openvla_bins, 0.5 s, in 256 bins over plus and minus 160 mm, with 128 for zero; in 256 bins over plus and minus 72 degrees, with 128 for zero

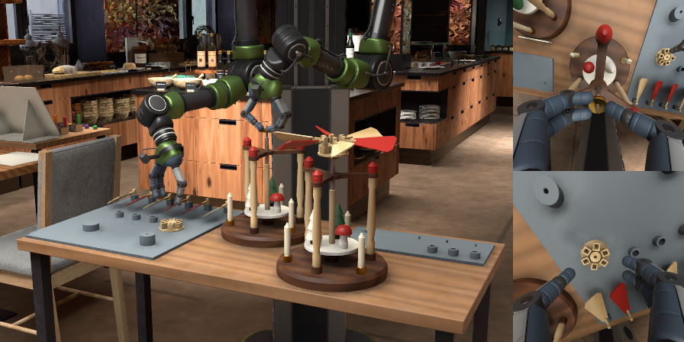R -236 67 1852, -2 97 25, -68 -20 71, 67, tips 0 -43 145, 12 42 146, -12 42 146. L 26 -102 1787, 3 98 19, -92 -5 39, 14, tips 0 16 129, 12 -15 131, -12 -15 130. Base. Camera 539, -1 -98 -21

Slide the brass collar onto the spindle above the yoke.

128 128 128 128 128 128 136 128 128 128 128 128 128 128 128 128 129 137 130 128 128 128 0 128 128 128 128 128 128 128 128 128 128 128 128
